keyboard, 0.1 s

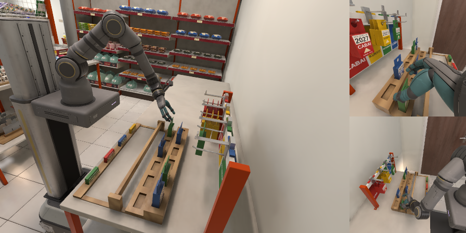R 29 404 737, 69 71 -16, -23 0 -97, 62, tips 12 2 105, 18 76 105, 4 76 105. Base. Camera 1313, 5 48 87, 99 -11 0

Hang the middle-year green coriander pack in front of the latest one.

> f5
